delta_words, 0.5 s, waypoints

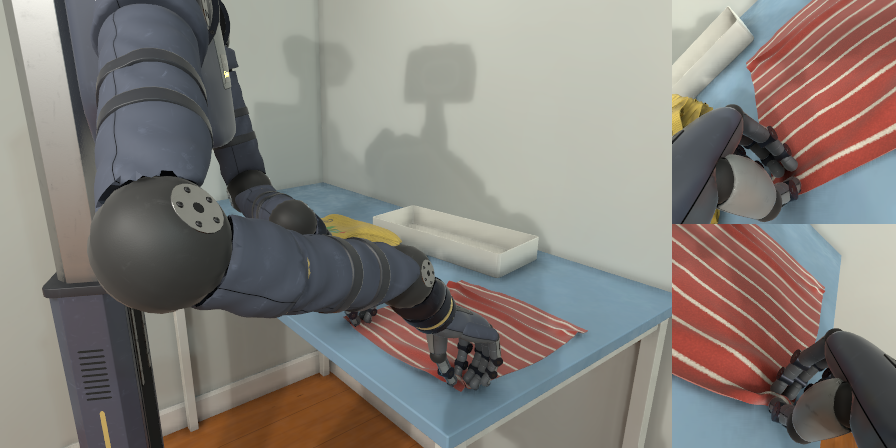R 158 429 631, 5 100 3, 82 -6 57, 3, tips 16 41 122, 21 57 125, 4 61 124, -12 56 122, -28 58 109. L 34 427 808, 5 100 3, -82 6 -57, 6, tips 16 -37 123, 21 -58 125, 4 -59 125, -13 -55 121, -28 -56 109. Base. Camera 442, -1 30 95, 100 2 0

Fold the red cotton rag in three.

R left 1 down 5 near 2 tipaway 0 open 7t499494502i500502501m500500501r500500500l500500500 L left 2 up 7 near 1 tipaway 0 open 15t500509501i500493500m500495500r500490500l500490500 B500500500
